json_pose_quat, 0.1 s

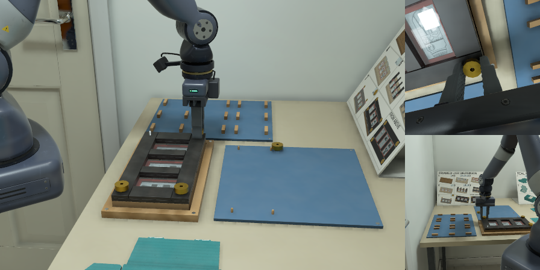R 464 -68 47, -1 0 -100, 61 79 0, 24. Base. Camera -37 -962 480, 45 80 -40, 86 -50 -2
{"arm": {"position": [0.464, -0.068, 0.047], "rotation": [0.003, -0.320, -0.947, 0.000], "gripper": 0.024}, "base": [0.000, 0.000, 0.000]}

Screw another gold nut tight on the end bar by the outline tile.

{"arm": {"position": [0.464, -0.068, 0.048], "rotation": [0.004, -0.529, -0.849, 0.000], "gripper": 0.022}}
